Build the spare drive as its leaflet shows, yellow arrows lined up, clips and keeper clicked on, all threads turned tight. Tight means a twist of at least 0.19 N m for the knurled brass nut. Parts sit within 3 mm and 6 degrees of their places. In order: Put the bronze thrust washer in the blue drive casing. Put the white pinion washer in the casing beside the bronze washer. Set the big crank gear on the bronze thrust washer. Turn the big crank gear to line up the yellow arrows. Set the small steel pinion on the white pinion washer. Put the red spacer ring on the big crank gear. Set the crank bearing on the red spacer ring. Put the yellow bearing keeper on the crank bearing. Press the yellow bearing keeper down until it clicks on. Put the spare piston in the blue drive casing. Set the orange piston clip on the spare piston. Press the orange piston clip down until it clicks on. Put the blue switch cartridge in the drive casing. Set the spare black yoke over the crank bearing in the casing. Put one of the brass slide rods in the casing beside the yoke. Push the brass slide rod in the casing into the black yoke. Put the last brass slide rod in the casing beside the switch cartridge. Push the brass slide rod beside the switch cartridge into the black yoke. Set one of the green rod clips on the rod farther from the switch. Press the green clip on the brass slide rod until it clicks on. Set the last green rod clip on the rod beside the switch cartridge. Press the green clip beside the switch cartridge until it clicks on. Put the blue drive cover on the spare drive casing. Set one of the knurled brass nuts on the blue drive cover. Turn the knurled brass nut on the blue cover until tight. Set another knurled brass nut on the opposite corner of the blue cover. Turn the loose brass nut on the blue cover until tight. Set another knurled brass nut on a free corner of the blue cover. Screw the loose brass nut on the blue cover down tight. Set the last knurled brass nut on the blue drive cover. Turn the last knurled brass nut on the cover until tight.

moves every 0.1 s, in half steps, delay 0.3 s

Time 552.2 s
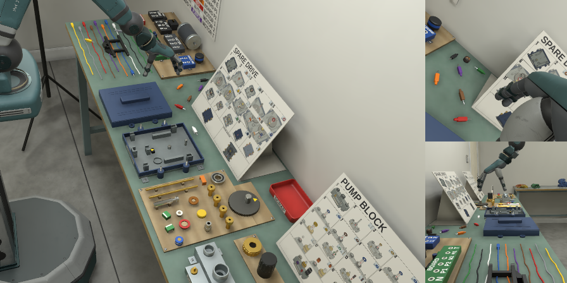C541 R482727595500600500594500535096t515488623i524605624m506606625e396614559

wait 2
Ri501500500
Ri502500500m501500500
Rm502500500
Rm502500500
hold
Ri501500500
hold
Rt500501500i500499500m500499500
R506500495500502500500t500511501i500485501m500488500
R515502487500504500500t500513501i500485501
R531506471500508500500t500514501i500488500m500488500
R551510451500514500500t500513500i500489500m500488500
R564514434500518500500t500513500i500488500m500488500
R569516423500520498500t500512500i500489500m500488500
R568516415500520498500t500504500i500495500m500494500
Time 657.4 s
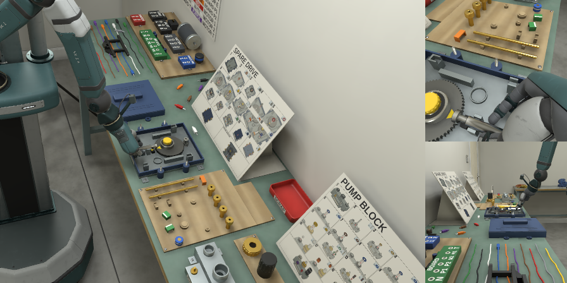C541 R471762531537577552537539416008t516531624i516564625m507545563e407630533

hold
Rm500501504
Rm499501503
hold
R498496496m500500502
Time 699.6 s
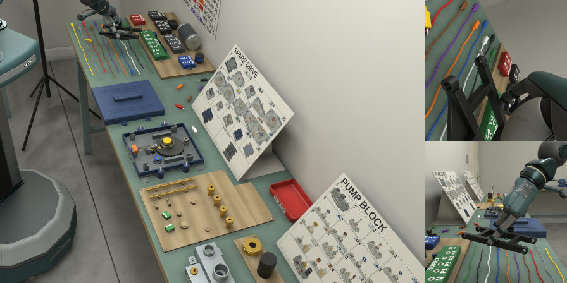C541 R433743687554584492504507600061t515495625i516598626m506545563e369628620

R574498414500522500500
R574500412500522500500
R574500410500522500500t502516502i500483502
R570500409500522500500
R565498407500522500500
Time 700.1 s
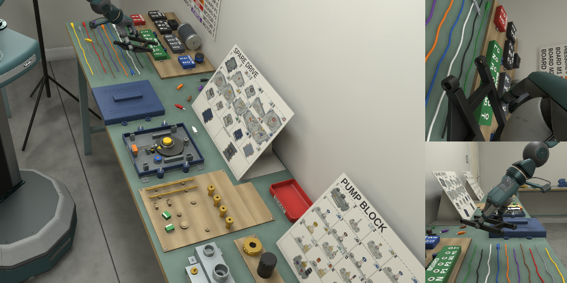C541 R451743665551584482524507597061t515495625i516598626m506545563e375627612

R561498404500522500500
R557498400498522500500
R552498398498522500500
R548498399500522500500t499516502i500483502
R544500395500522500500
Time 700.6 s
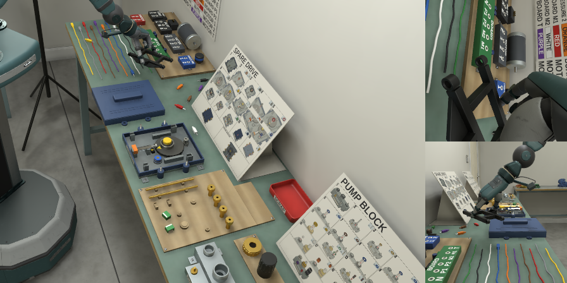C541 R469743639545584471544507589060t517495625i516598626m506545563e383628602

R542500393500522500500
R538498392498520500500
R532498390498520500500
R528498391500522500500
R523498389500522500500
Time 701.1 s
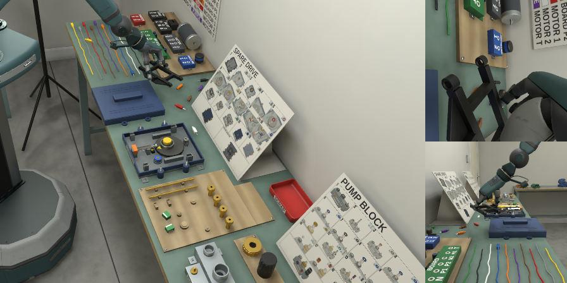C541 R479743615539585464559507580060t516495625i515598625m506545563e387629594

R521498387500522500500
R517500388500520500500
R515498388500520500500
R515498388500520500500
R513498388500520500500
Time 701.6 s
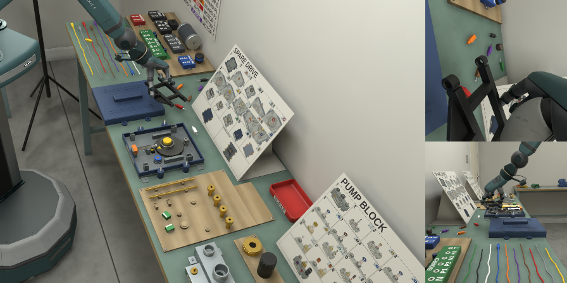C541 R486743585530585457574508566060t516495625i515598625m506545563e391629581

R513502386500520500500t498516502
R513506388500520500500
R513514390500520500500
R511530405500516500500
R509542425500512500500
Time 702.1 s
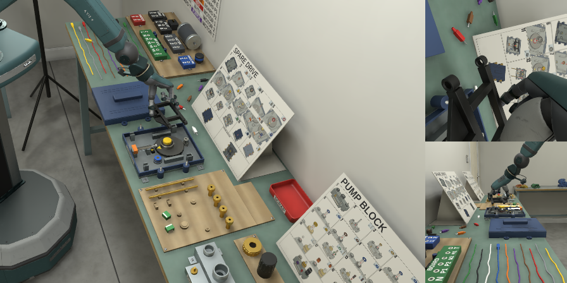C541 R488743559522585452584508553060t515495625i515598625m506545563e392631573

R506542455
R500532482
R498518496500500498500
R498506498500500500500
R500500498500500500500
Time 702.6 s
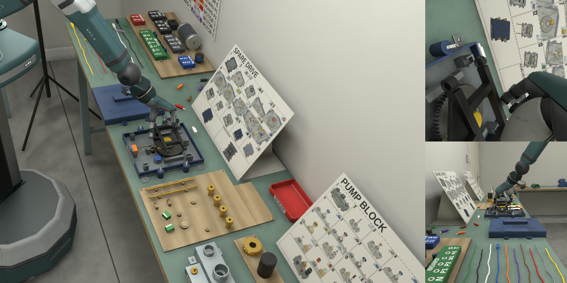C541 R491752540516585450590508543061t514495625i515598625m506545563e398638564

hold
hold
R498502500498498500500t501516502
R496504500
R496504500
hold
